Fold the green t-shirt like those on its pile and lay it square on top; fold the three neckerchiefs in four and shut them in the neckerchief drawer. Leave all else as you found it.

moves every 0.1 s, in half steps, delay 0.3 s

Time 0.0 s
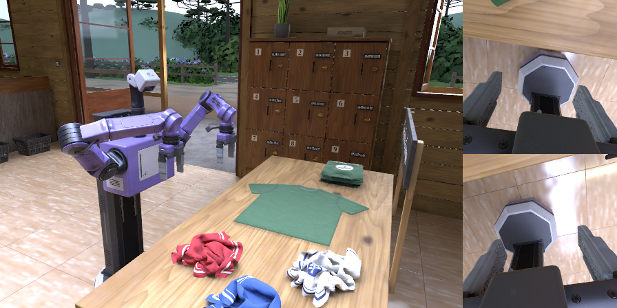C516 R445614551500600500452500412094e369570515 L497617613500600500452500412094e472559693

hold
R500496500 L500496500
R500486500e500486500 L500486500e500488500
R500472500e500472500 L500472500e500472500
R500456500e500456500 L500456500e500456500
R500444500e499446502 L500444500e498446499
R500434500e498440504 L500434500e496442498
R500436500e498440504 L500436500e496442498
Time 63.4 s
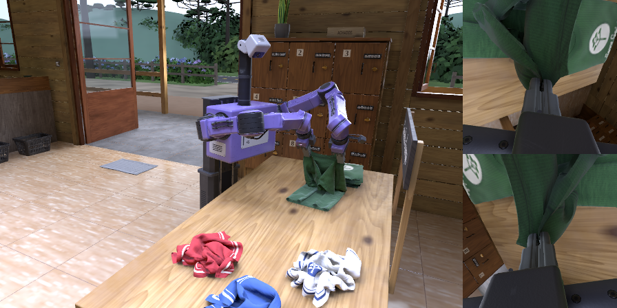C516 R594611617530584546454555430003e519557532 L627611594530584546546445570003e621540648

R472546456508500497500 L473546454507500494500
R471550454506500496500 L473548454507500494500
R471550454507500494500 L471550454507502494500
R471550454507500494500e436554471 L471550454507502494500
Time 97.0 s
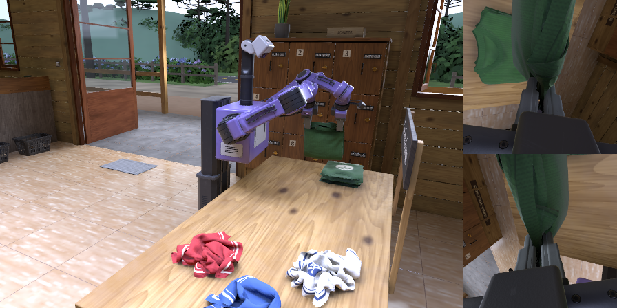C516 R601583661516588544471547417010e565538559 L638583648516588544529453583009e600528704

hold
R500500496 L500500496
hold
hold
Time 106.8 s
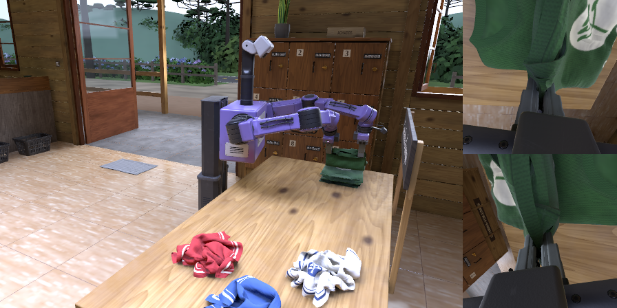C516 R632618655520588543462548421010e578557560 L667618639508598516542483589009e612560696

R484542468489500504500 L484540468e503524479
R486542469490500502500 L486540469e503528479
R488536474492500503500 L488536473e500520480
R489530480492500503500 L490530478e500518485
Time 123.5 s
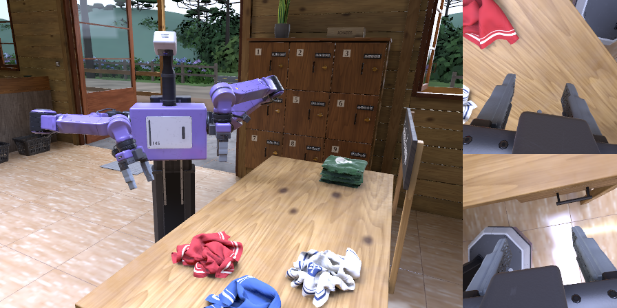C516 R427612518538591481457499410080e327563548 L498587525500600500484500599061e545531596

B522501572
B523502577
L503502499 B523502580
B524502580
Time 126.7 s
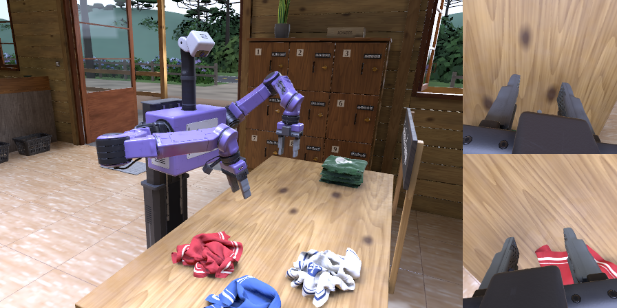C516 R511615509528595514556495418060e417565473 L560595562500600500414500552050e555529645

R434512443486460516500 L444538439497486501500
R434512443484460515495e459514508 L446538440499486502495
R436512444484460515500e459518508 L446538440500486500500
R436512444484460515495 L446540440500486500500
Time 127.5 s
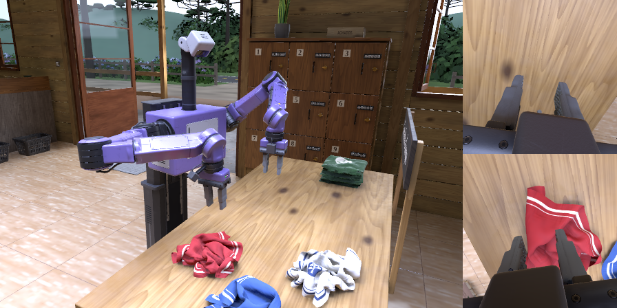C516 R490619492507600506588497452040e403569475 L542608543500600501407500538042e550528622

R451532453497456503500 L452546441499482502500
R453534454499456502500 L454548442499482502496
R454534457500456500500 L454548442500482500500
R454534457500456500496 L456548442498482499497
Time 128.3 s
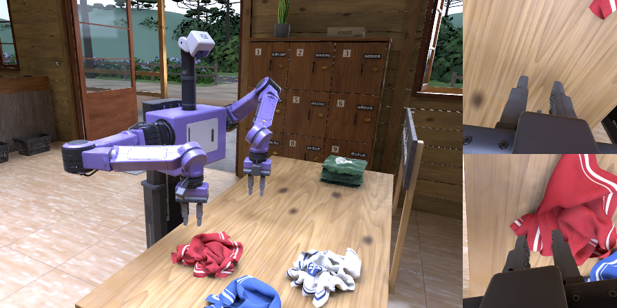C516 R471628475500600500600500501031e387574482 L525623523500600501402500519030e538535597

R455534455498456499500 L454546442500482500500e461550445
R454534457498456499500 L454546442498482499500e471562449
R454534457500456500500 L454546442497482501500e478574452
R457532458500458500500 L457544445497484501500e480578458
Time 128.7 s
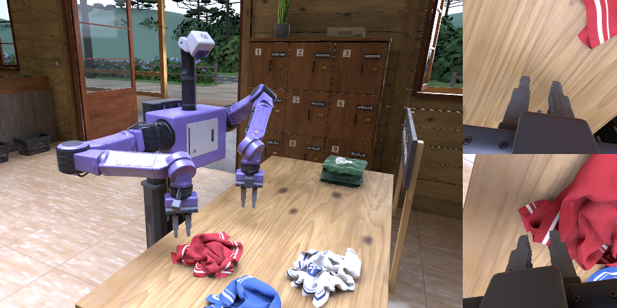C516 R465633469500600501597500522026e382576485 L519630515500600501401500510026e534541589

R469524471500468500500 L470532460498488499500e485560471
R482512483498482499497 L483518479498494499497
R494504495 L494506493
hold
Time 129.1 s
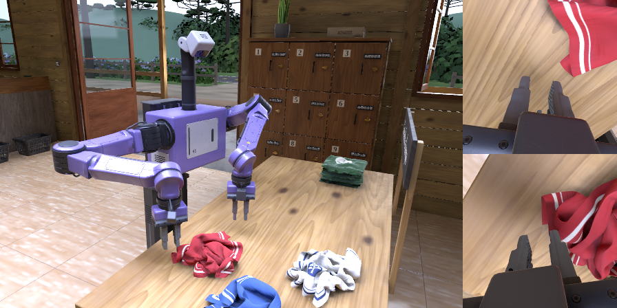C516 R457638462500600501589499545026e378577488 L511637505500600501400500500026e529552581

R501498503499500502500
hold
R500500500
L500500500
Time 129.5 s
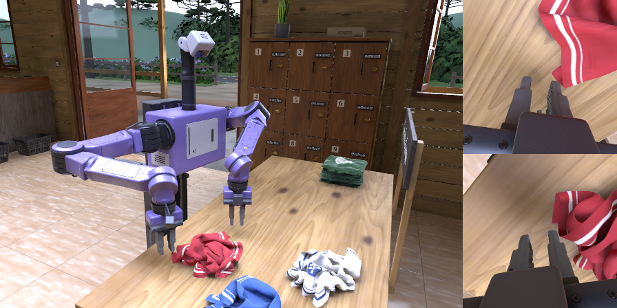C516 R455640460501600500585499552023e377577489 L509640503500600500400500498023e528556579

hold
hold
R508506506506504487500 L491506500499500511500e516518503
R516510509512510475500 L483512499500500520500e526534505
R520514514516514465500 L477516498500498529500e532546506
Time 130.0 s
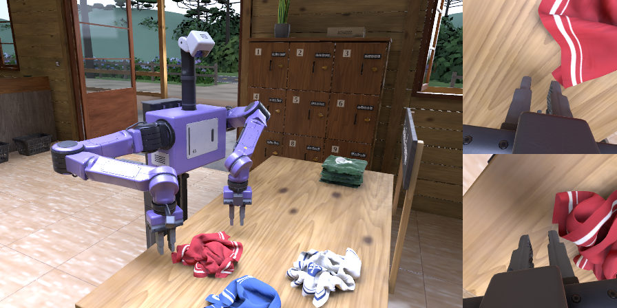C516 R455640460500600500585500552023e377577489 L509640503500600500400500498023e528556579

R522516514518516462500 L474518499499500530500
R522516514518516462500 L472518498498500532500
R522516514519516463500 L472518498498500532500
R523514513519516463500 L472518498498500532500
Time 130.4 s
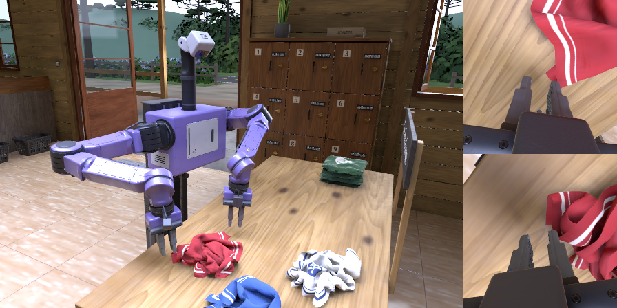C516 R457641461510599504587489548023e374578491 L507641502492600500400492498023e531560580

R523514513518516462500 L472518498498500532500
R523514513518516460500 L472516498498500534500
R521514512518516462500 L474516499498500532500
R514514508513510473500 L480516500498500523500
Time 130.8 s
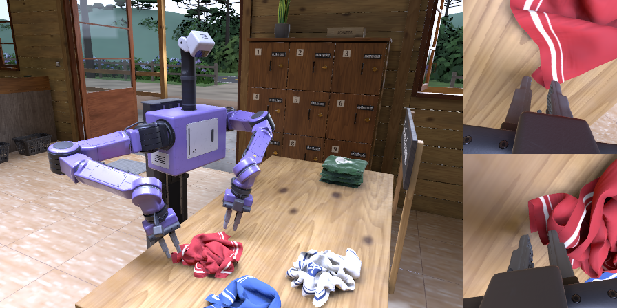C516 R461644463531594513586466538023e370580496 L502644502474597500403474498023e535567581

R506514505 L489516499
R502514501503502495500 L496516500
R499516502 L500516500
R500516500 L500516500
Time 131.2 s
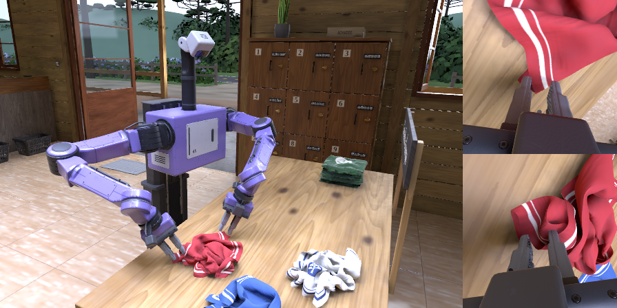C516 R464646465551584517580446527023e367582500 L498647502458591499409458498023e537573582

R500516500 L500514500
L500510500
hold
hold
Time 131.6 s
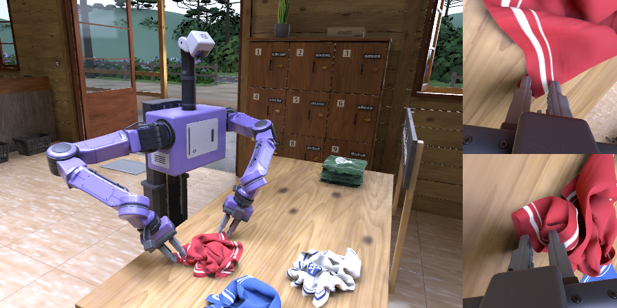C516 R464649465553583518579444526023e367583500 L497649502456590499410456498023e537576581

R499506493499500502500 L509504500501500498500
R500506485498500504500 L517504497502500496500
R500506476497500507500 L526504496
R498506471498500508500 L529504494502500496500
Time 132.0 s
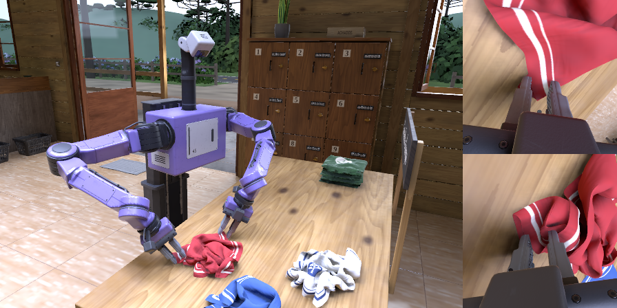C516 R464649465553583518579444526022e367583500 L497650502456590498410456498023e537576581

R498506471498500508500 L531504494501500494500
R497506472498500508500 L529504494
R497506472497500507500 L529504494501500494500
R498506471497500507500 L529504494501500494500
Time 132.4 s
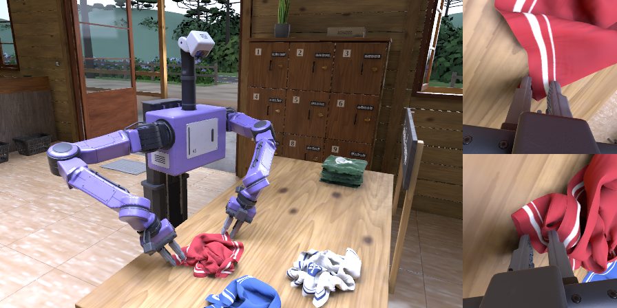C516 R464650462551584517580447527022e368582498 L501650501458591499409458498023e536576581

R496506470497500507500 L528504495501500494500
R497504472497500507500 L528504495
R498504479 L521502497502500496500
R500504487498500504500
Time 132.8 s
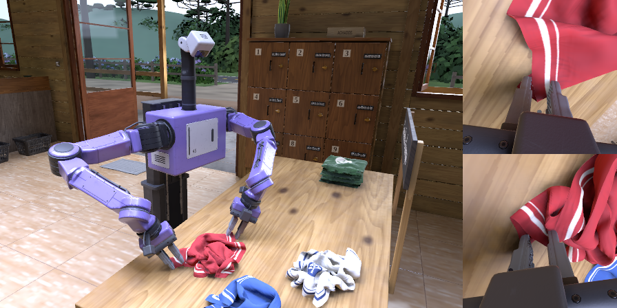C516 R464650458548587516582450527022e371581496 L505650500461592499408461498023e536576581

L505502498501500498500
R499504497499500502500
hold
hold
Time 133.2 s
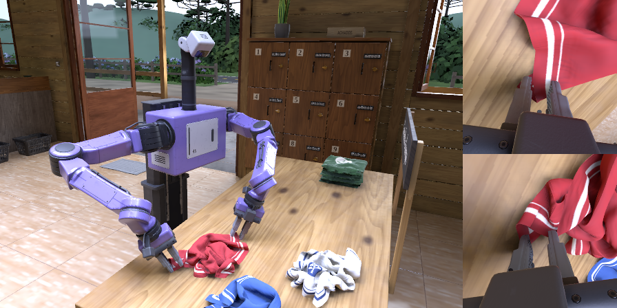C516 R463650455545588515583452528023e372581494 L508650500462593499407462498023e536576581

R500496500497496505500 L500492500500500496500
R500488500495490511500 L500484500502500492500
R499482502494486517500 L500474500501500489500
R499478502493484519500 L502472501501500487495e498478499
R497482501492478518500 L510478502500500487500
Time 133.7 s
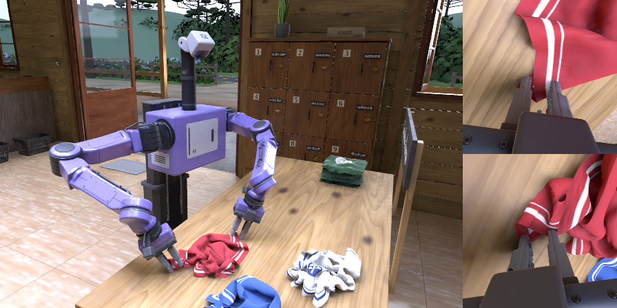C516 R463650455544589515584454529023e372581494 L508650500464593499407464498023e536576581

R495490497490472517500 L519490502500500487490
R493496492488468517500 L524498500500502485500
R491498491487466518500 L526504501500502485496
R491498491487464518500 L528506502500502485500
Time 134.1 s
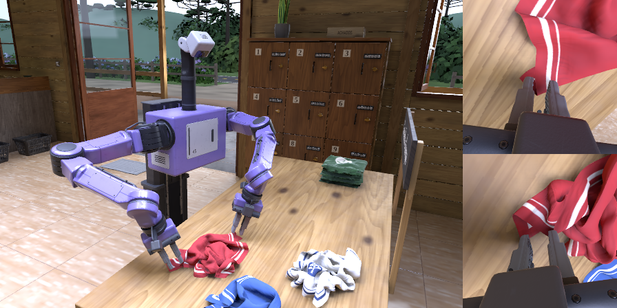C516 R463647455532594515584465541023e376580490 L510646500471596499404471497012e536571581

R491498491487464518500 L530506503500502485494
R491498491487464518500 L530506503500502485500
R491498491485464517500 L528506502500502485500
R491502496486466516500 L514512502501500487500
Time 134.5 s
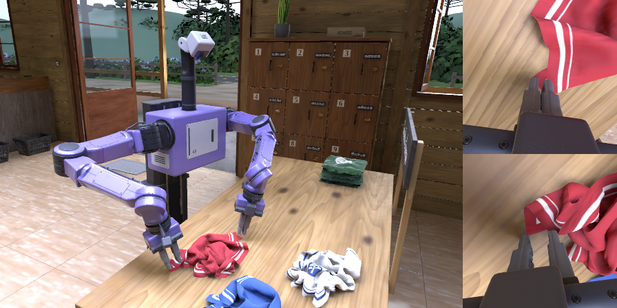C516 R461646453519597514577476559023e379578487 L514647500479598500402479499000e535570581

R494504499488468512500 L497516501501500489500
R497508503489468510500 L487520500500500491500
R496508505489470510500 L480522500
R497508505490472507500 L483518499500500496500
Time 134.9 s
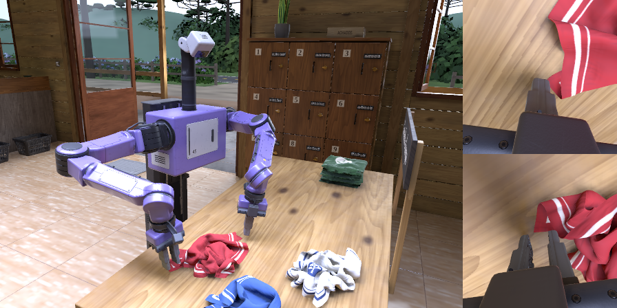C516 R460646452509599510567487573023e381578486 L517648500486599500401486499000e534569580

R497508505493474506500 L485514500
R498506504495476502500 L487508500
R498506504497478501500 L487506500
R498508504 L485504500
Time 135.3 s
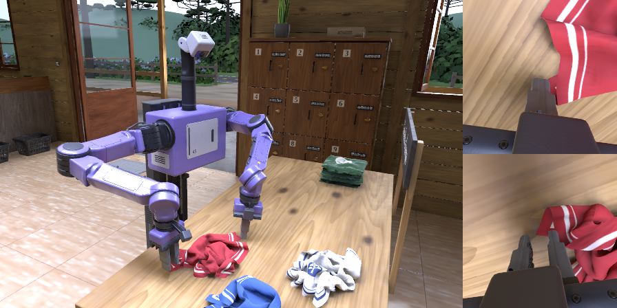C516 R459648453503600505553495584023e383577485 L514651500489599500401489499000e532570579

R499512502 L485502500500500500514
R501514503 L484500501501500498500
R501514503 L484500501500500496517
R501512503 L488500501499500493500e495498496
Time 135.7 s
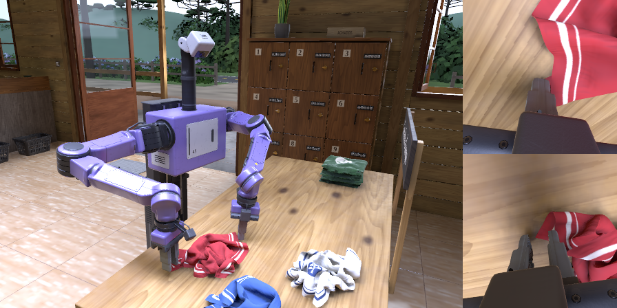C516 R459649454502600504545496589023e383577485 L512652500490599500401490499006e531570578

R501512503 L494502499500500491500e495506496
R500512500 L498504499500500487500
R500510500 L500504500500500485500
Le492502494
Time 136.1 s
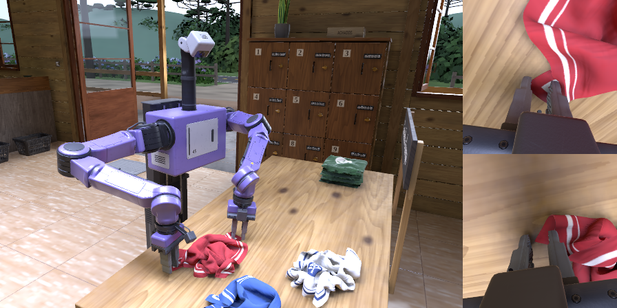C516 R459651454502600504545496589023e383577484 L510652500492600500400492499023e530569578

L500502500
hold
hold
hold
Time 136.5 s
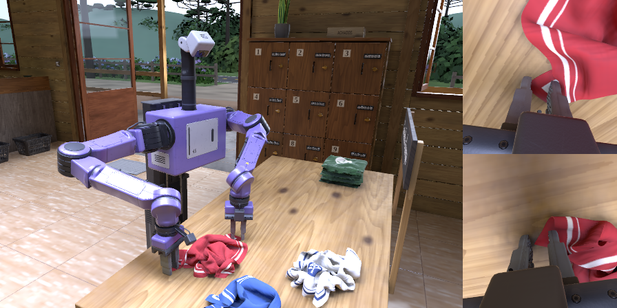C516 R459652454502600504545496589023e383577484 L510652500500600500400500499023e529569577

R502498501
R503494503
R505494509
R508496512497500501500
R504502511495500502500
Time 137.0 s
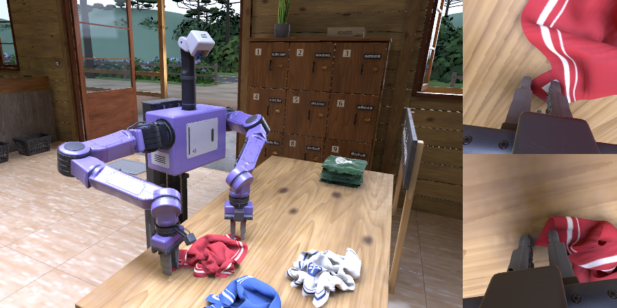C516 R459652454502600504545496589023e383577484 L510652500500600500400500499023e529570577

R504506506494500504500
R502508501494500504500
R500506500497500503497
R500504500
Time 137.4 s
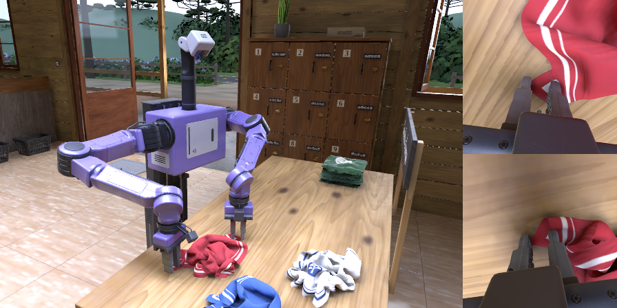C516 R460652456501600502545498589023e384577484 L510652500500600500400500499023e529570577

hold
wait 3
R500504500500500500503 L498502499
R501504503500500500495 L496502500500500500491e501506498
R502504505 L492502498e502510501
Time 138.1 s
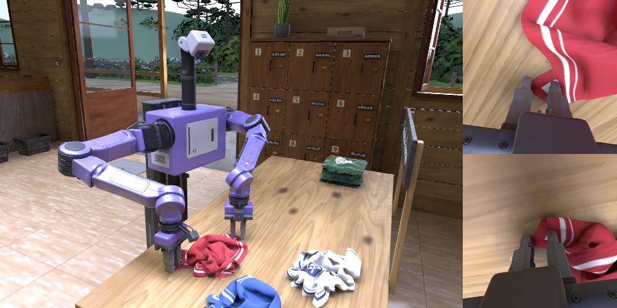C516 R460652456500600500545500589020e384577484 L510652500500600500400500499023e529570577

R503504508500500500495 L491502500500500500492e499506497
R503504508 L492502498e496502498
R503504508 L494502499501500498503e495500497
L494502499
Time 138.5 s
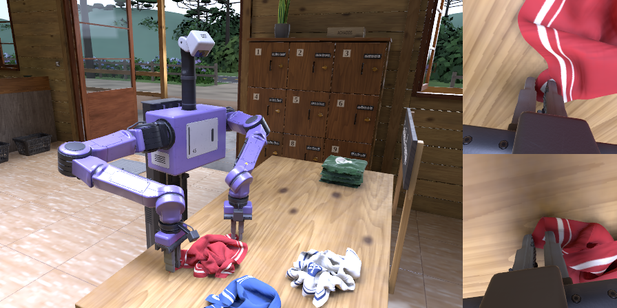C516 R461652456501600500545500589010e384577484 L509652500500600500400500499010e529570577

hold
hold
R500504500499500502495 L500502500500500500494
R500504500499500502495 L500502500500500500494
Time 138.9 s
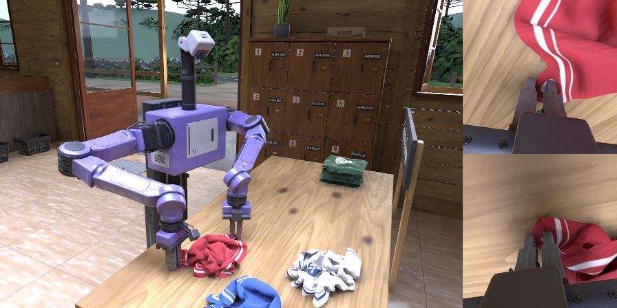C516 R461652457501600500545500589010e384577484 L508652500500600500400500499013e528570577

L500502500500500500495
hold
hold
L501502498
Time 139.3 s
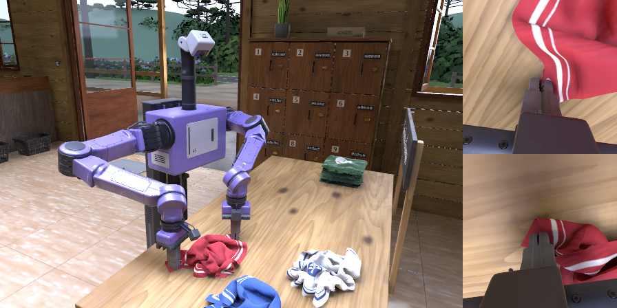C516 R461652458500600500545500589001e384577484 L508652500500600500400500499003e528570577

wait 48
R498502495497500501514
R495500491495500502521
R494498489
R493500486500500500500
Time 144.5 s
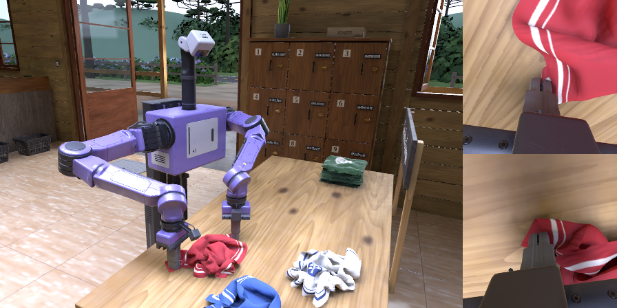C516 R461652457500600499545501589013e384577484 L508652500500600500400500499002e528570577

R494502489511500496500
R497504492517500492500
R500504500517500492500
R503504503513500495490
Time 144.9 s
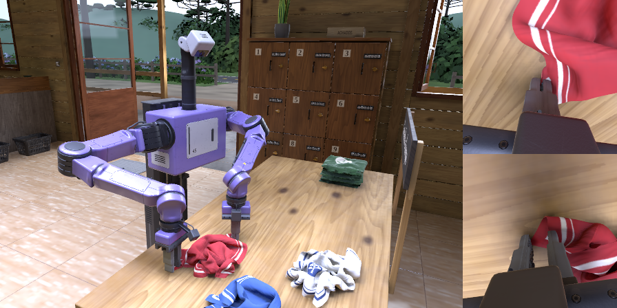C516 R460652455500600499545501589022e384577484 L508652500500600500400500499002e528570577

R504504506509500495490
R505504509508500497500
R505502509509500495500
R505502509511500496500
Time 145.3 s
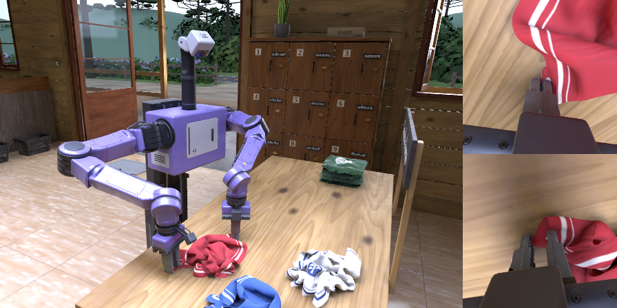C516 R460652455503600507545493589012e383577484 L508652500500600500400500499002e528570577

hold
R502504505
hold
R501504503500500500494
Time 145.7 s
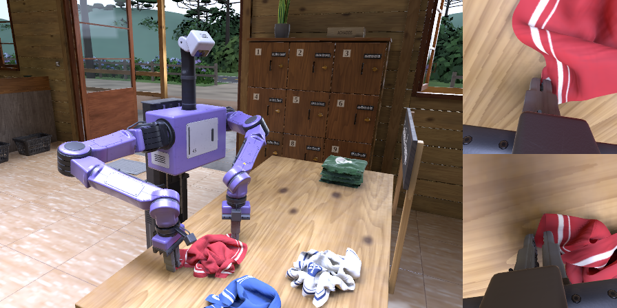C516 R461652457506599511545487589012e383577484 L508652500500600500400500499002e528570577

R501504503500500500494
hold
hold
hold
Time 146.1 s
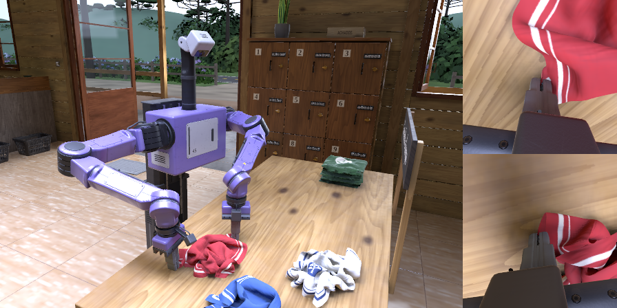C516 R461652457506599512545486589001e384577484 L508652500500600500400500499002e528570577

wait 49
R500496500 L500496500
R500490500 L500490500
R500484500 L500486500
R501480503 L502480501
R503472503497510501500 L504472506500504500500
R505466503494520504500 L508464510500506500500
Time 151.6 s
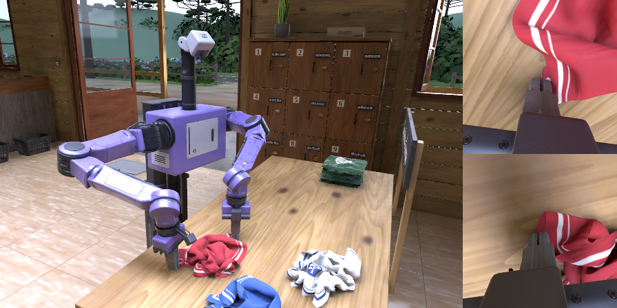C516 R461652457506599512544486589001e383577484 L508652500500600500400500499002e528570577

R509460504492530507500 L511458514500510500500
R509456504490532508500 L513456515500510500500
R511454505490534508500 L513456515500512500500
R509454504490534508500 L512456517500510500500e523476517
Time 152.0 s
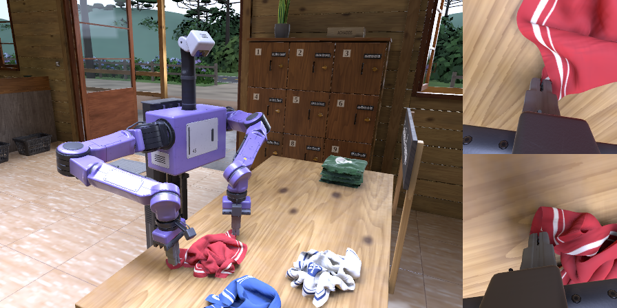C516 R462646457506599509552489585001e383577485 L509646501500600500400500502002e530566578

R509456504490534507500 L512456517500512500500
R509458504490532507500 L513458515500510500500
R507470503493524506500 L508468510
R504482502
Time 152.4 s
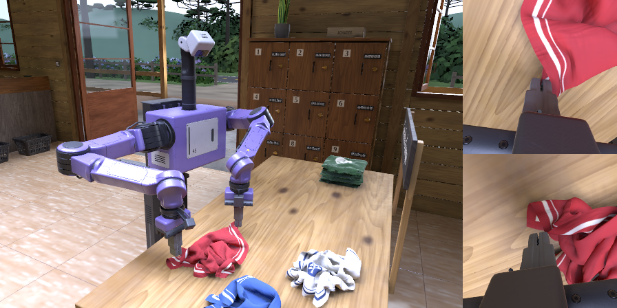C516 R463639458502600503568496574001e383576484 L511639504500600500400500508002e534561581

L501492503
hold
hold
hold
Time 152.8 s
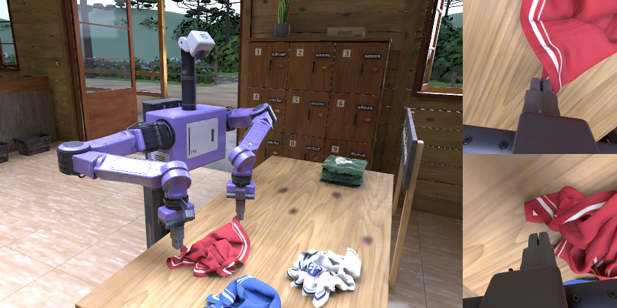C516 R464635458500600500575500566001e384576484 L512635505500600500401500511002e535559583

hold
hold
hold
hold
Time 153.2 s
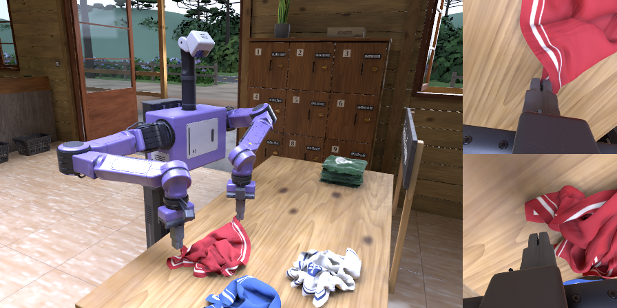C516 R464635458500600500575500566001e384576484 L512635505500600500401500511002e535559583

R497504501500492500507 L508498512500506500500
R495508502500486500511 L517494525500510500500
R493512501500480500500 L524492535500512500500
R493512501500478500506 L526490539502512501500
R493512501500478500500 L525490540502512501500
R494512499500478500506 L526490539502512501500e537492535
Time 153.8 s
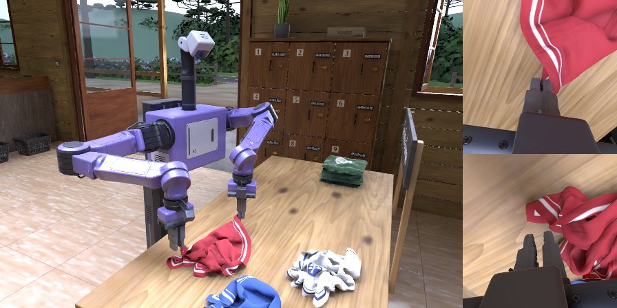C516 R463636458500600500572500569012e384576484 L513635507500600500401501514002e537558584

R494512499500478500500 L526490539500512500500
R492512498500478500506 L525492540500512500500
R491514500500478500500 L527492541500512500500
R493512501500478500500 L525492538500512500500
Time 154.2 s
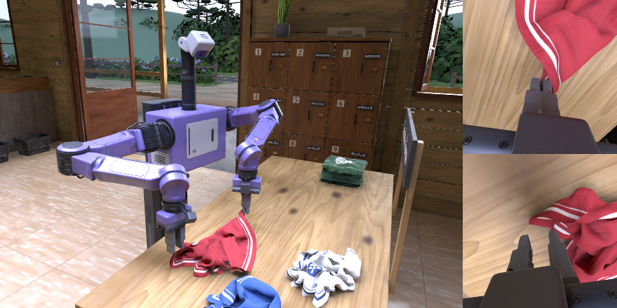C516 R462638458500600500563500578024e383577485 L518633513500600500402500520002e543555589

R495508502 L518494528
R497504501
L504498506
hold
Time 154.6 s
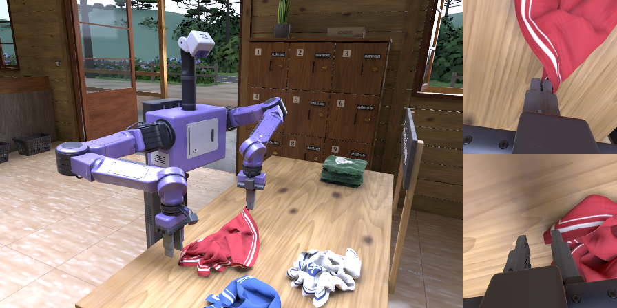C516 R461640458500600500553500585030e382577485 L522632519500600500404500527002e548553595

hold
R500500500
hold
hold
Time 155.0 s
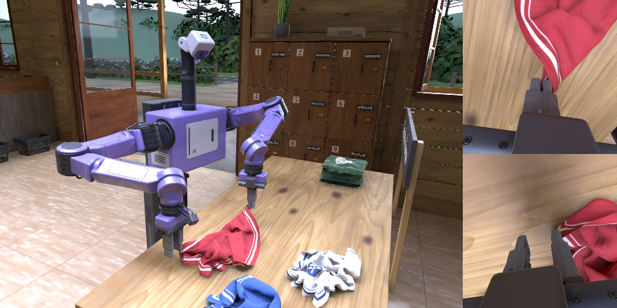C516 R461640458500600500551500586030e382577485 L523632520500600500404500528002e550553597

R507496499500510500500 L500500500500494500500
R516494499500526500500 L500500500500484500500
R525490498500540500500 L500498500500474500500
R529488498500546500500 L500498500500470500500e495492497
R530486496500548500500 L500498500500468500500
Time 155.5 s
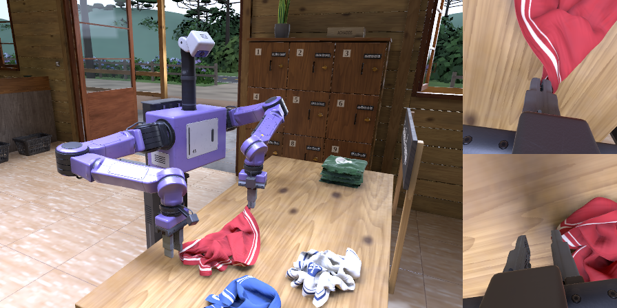C516 R462640458500600500555500583030e383577485 L523631520500600500403500525002e549552596

R530486496500550500500 L500498500500468500500
R530488496500550500500 L500498500500466500500
R530488496500550500497 L499498502500466500500
R530488496500550500500 L500498500500466500500
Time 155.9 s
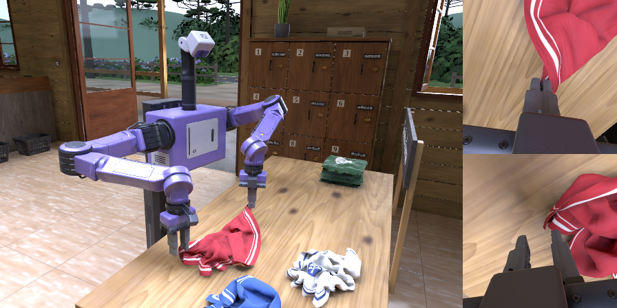C516 R466638458500600500573500569030e385576483 L523631520500600500401500510002e549551596

R529488498500550500500 L500498500500468500500e496492500
R529488498500550500500 L500498500500466500500
R529488498500548500500 L499498502500466500500
R530488496500548500500 L502498501500466500500
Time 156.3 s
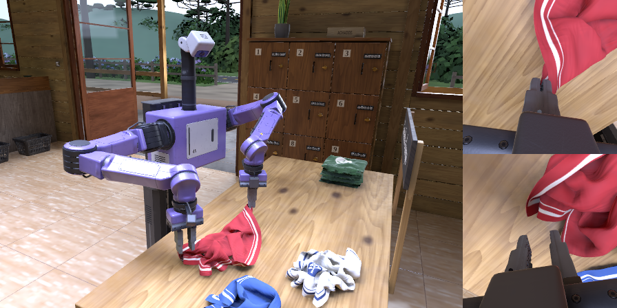C516 R471636457500600500589500546027e390574480 L523631520500600500400500491002e547549596

R530486496500550500500e526498488 L500498500500468500500
R530486496498550499500 L500498500500468500500
R530488496498550499500 L500500500500468500500
R532488497500548500500 L500498500500466500500
